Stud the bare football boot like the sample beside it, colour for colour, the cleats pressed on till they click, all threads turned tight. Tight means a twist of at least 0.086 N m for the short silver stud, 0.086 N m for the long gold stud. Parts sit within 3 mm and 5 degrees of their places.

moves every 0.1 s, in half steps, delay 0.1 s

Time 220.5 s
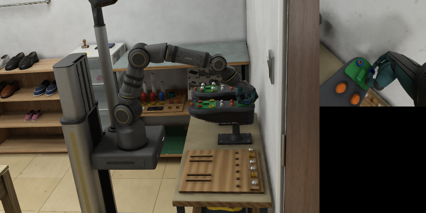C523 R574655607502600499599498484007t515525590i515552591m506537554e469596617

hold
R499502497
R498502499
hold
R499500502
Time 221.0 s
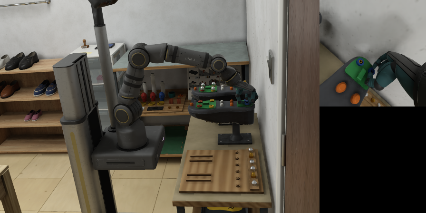C523 R573656607502600499599498484007t515525590i515552591m506537554e469596617

R502500501
hold
R501502498
hold
hold
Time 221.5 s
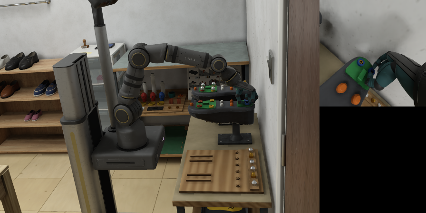C523 R573656607502600499599498484007t515525590i515552591m506537554e470596617

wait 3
R501502498
Rt501502500
Rt500501500i500499500
Rt500499500i500501500
Ri500502500
Rt500498500i500502500
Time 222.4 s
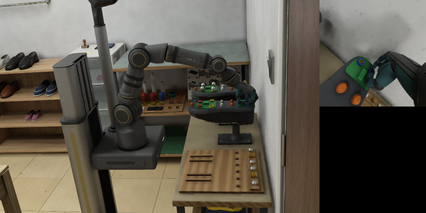C523 R574656607502600499599498484008t515524591i515553592m506537554e470596617

Rt500497500i500503500
Rt499496500
Rt499498500i499503500m500499502
Rm500500505
Rm500499506
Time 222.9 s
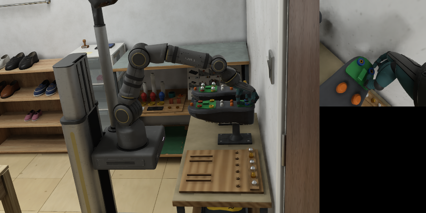C523 R574656607502600499599498484013t514520590i514556592m506537555e470596617

Ri500501500m500500505
Rm500500504
R500496500
R498476499
R498452499
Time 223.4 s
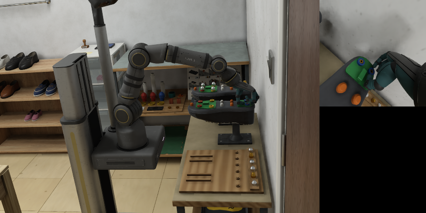C523 R574656607502600499599498484014t514521590i514557592m506537561e470596617

R501426498
R501414498
R501414498
R500428500
R500454500
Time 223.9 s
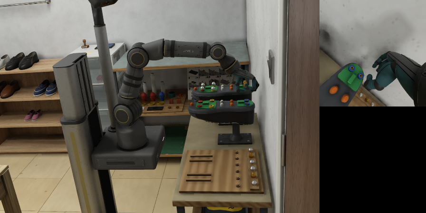C523 R573640607502600499599498484014t514521590i514558592m506537562e468595618

hold
hold
hold
hold
Rt501498503i500504504m499500504
Rt501490511i500513512m499504520
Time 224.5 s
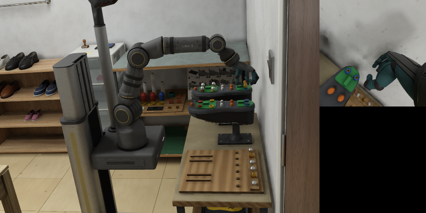C523 R573636607502600499599498484014t514520591i514558592m505537563e469595618

Rt501478514i501525513m499519536
Rt499474510i503527508m499546538
Rt499478503i505516502m500546525
Rt498488499i505508499m502537509
Rt499494499m502518501
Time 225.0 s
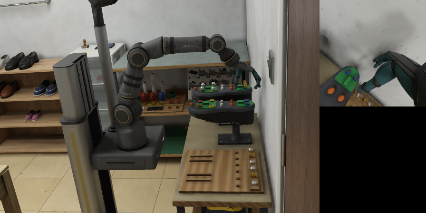C523 R573636607502600499599498484080t514492604i518588605m504582606e469595618

Rm501508499
hold
R501496498t500507501i500498501m500498500
R501480498t500511501i500492501m500492500
R500462493500498500500t500513501i500488501m500487500
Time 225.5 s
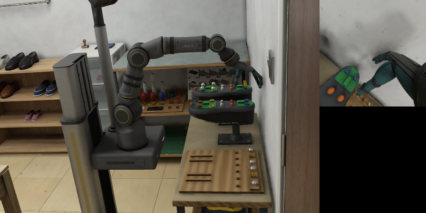C523 R574635607502600499599498484079t513495604i520586605m505587605e469595618

R497442472500490500500t500512500i500488500m500488500
R493436445502482501500t500512500i501489500m500488500
R490460417502474501500t500512500i501489500m500488500
R487498399500470500500t500514500i500488500m500488500e514514449
R488546404500470500500t500506500i500489500m500488500
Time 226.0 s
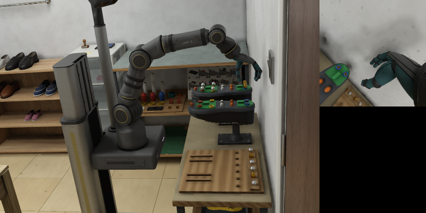C523 R572625595501600500600499498042t513513605i520568606m505568605e472597612

R491584422500470500500t500504500m500493500
R494610451499470502500t500503500i500495500m500495500
R496622469499470502500i500496500m500496500
R497624479501470503500t500504500m500497500
R497626483502470501500t500503499i500497499
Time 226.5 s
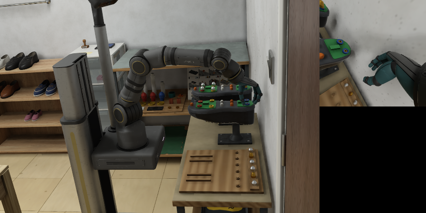C523 R571646583501600500598499519028t513518605i520559606m505559605e472600605

R497626486500470500500t500502500i500499500
R499626487500470500500
R499616490499474502500i500501500
R498602492500480500500
R501576496500488500500
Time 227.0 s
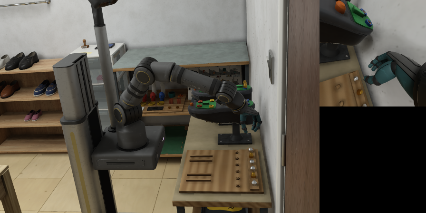C523 R570675580500600500591500542025t513521605i520558605m505558605e477607594

R499552497
R498528499
R498512499
hold
hold
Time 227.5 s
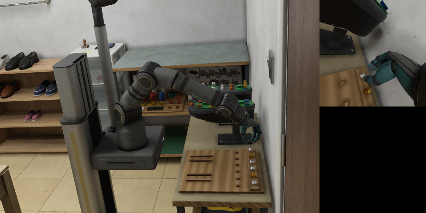C523 R570683580500600500590500544025t513521605i520558605m505558605e479610592

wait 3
R502510501
R502520501
R500532500
R501534498
R501532498
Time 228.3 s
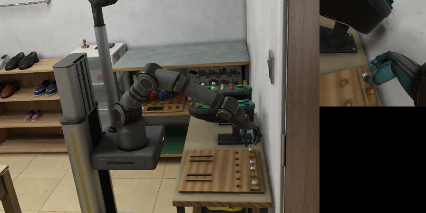C523 R570687580500600500590500544025t513521605i520558605m505558605e479611591

R500528500
R500520500
R500514500
hold
hold
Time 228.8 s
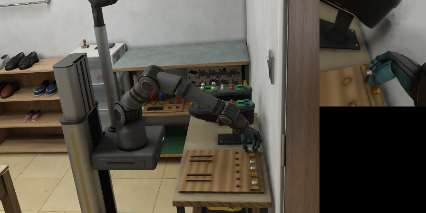C523 R570692580500600500590500544025t513521605i520558605m505558605e481613589

hold
Rt500506500i500496500m500495500
hold
Ri500496500m500495500
Rt500505499i500496500m500500499
Rt500500499i500496500
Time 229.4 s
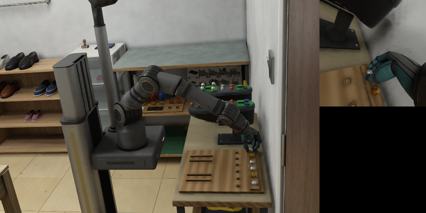C523 R570692580500600500590500544017t513525605i520554605m505556606e481613589

Ri500496500
Ri500499500
Rt500505499m500498499
Rt500509498i499498499m500496499
Ri499497499
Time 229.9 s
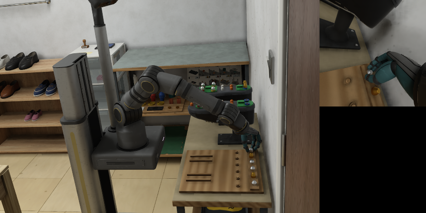C523 R570692580500600500590500544015t513526604i520552605m505555604e481613589

hold
Ri499496499
Rm500498500
Rt501507498
Rt501508498
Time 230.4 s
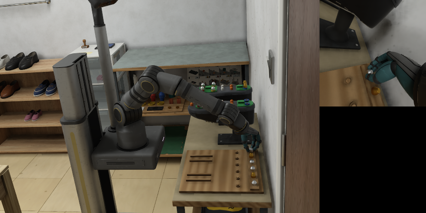C523 R570692580500600500590500544012t513527604i519551605m505553604e481613589

Rm500498499
Ri500495498
hold
hold
R500492500
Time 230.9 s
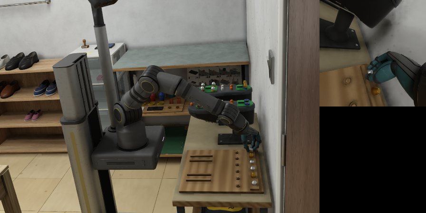C523 R570692580500600500590500544012t513528604i520551605m505553604e481613589

R500482500
R499466502
R495450504500496500500
R490428512500486500500
R480410520500474500500
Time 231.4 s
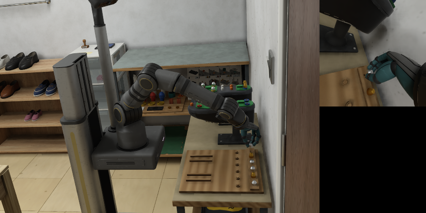C523 R569683581500600500589500546011t513528604i520551605m505553604e478610591

R474396529500464500500
R468388534500460500500
R463388538502460501500
R460390543502458501500
R453398550502458501500
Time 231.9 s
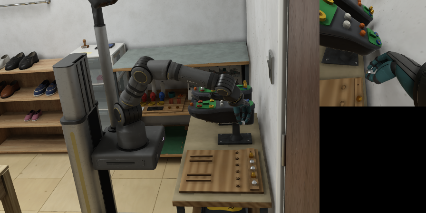C523 R562659588500600500572500570011t513528604i520551605m505553604e473604596

R445408559500458500500
R435424570499458502500
R427442579501458503500
R421462585501458503500
R416478589502460501500t502508498i499497499m500497499
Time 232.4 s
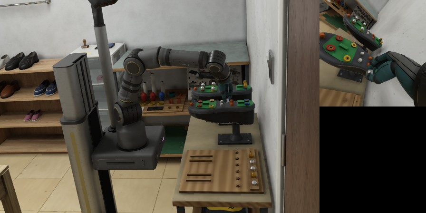C523 R549644602500600499548500588011t513528604i520551605m505553604e467598603

R415490590502458501500
R416500589502460501500
R426512581502466501500
R437522567502474501500
R459530545502484501500
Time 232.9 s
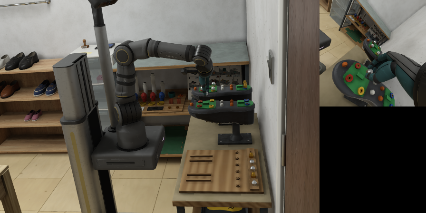C523 R531643621501600499521500598011t514528604i520552605m505553604e456592620

R477532524
R492524509
hold
hold
hold
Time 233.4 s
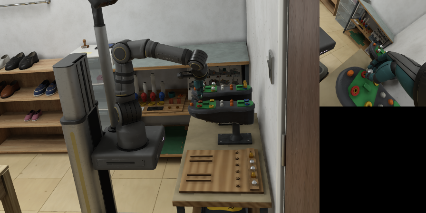C523 R527648626500600500516500599011t514528604i520552605m505553604e453592627

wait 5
Re498500492
hold
R501500498t500507498
Re496500488
hold
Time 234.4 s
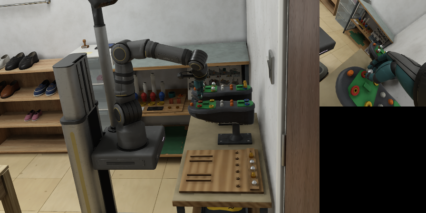C523 R527648626500600500516500599011t513528604i520552605m505553604e453592625

hold
Re497498491
hold
hold
Re498500492
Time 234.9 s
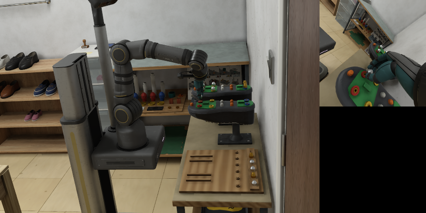C523 R527648626500600500516500599011t513528604i520552605m505553604e452592623

hold
hold
Re497500491
hold
R499502497507500497500
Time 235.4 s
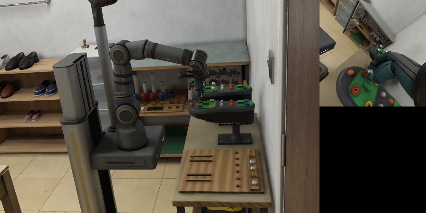C523 R527648626500600500516500599011t513528604i520552605m505553604e452592622

R495506492514500493500
R495510492515500491500
R497510493
R501510498
R503508499
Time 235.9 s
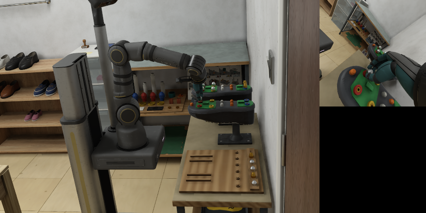C523 R526650625505600508516492598011t513528604i520552605m505553604e451592621

R503506502
R503504502
R503504502
R502504501
R500504500
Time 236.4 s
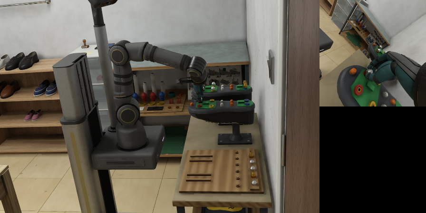C523 R527651625504600508516492598012t513528604i520552605m505553604e451592621

R501502498
R501502498492506505500
R502502501486516510500
R503502502486550510500e453502488
R503502502493588507500
R502502501498616503500
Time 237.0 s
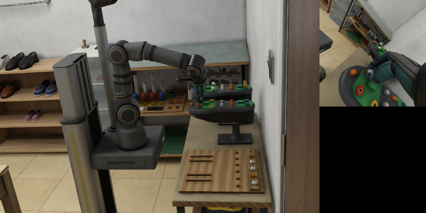C523 R527651625500600500534500594011t513528604i520552605m505553604e444592620

R500502500500628500500
R503502499498630499500
R503500499498630499500
R503500499498630499500
R503500499499630497500
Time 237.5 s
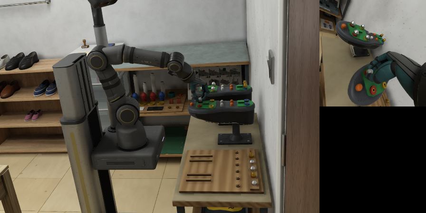C523 R526651626499600500597501524011t513528604i520552605m505553604e424596627

R504498498501632498500
R504498498501632498500
R504500498500632500500e548502572
R502498497500630500500e570490536
R502496497498630499500
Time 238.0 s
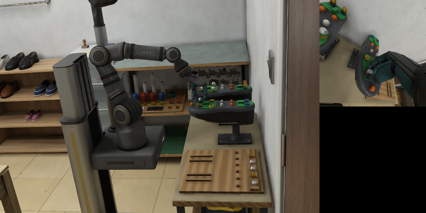C523 R527651626499600500572501430012t513528604i520552605m505552604e430598646

R502496497499628497500
R502496497499596497500
R501494496501552498500
Rt502509497i499498500
R499496497t502510497
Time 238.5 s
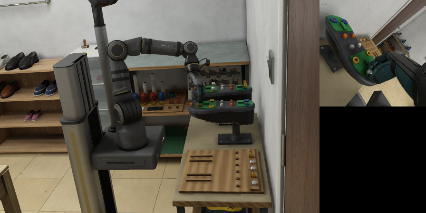C523 R527651626500600499508499400012t512526604i520551605m505552604e444596647

hold
hold
hold
R501500498500500500500
Rt501508498
Rt501507498m500501500
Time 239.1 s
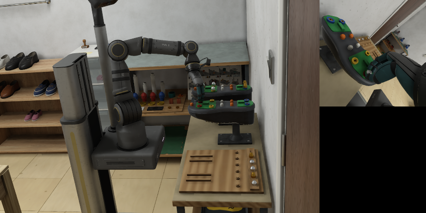C523 R527650626501600499507499400011t513527604i520551605m505551604e444596647

hold
Rt501505499i500499500
Rt500501500m500499500
R499500497503490502500t500499500i500501500m500499500
R499502497503454502500t500499500i500502500m500501500
R499502497503418502500t500499500i500503500m500503500
R498502499502392501500t500498500i500503500
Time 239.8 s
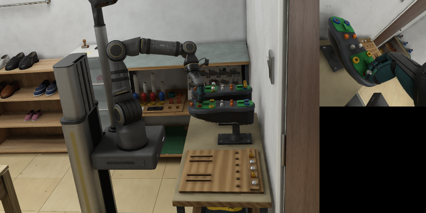C523 R527651626500600500530500405015t512525605i520553605m505552604e438596647

R499502497502386501500
R501500498500384500500m500499500
R501500498500384500500i500501500m500500501
R501498498500384500500i500501500m500501501
R501500496500384500500m500502501
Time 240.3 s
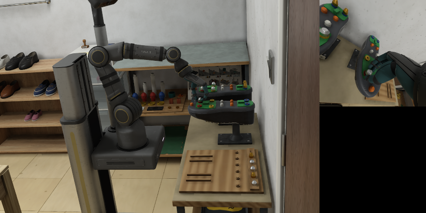C523 R527651626500600500593500464019t512523605i520555605m505554604e423597635

R501500496500384500500
R502500497500382500500
R502502497500382500500
R502502497500382500500
R502502497500384500500
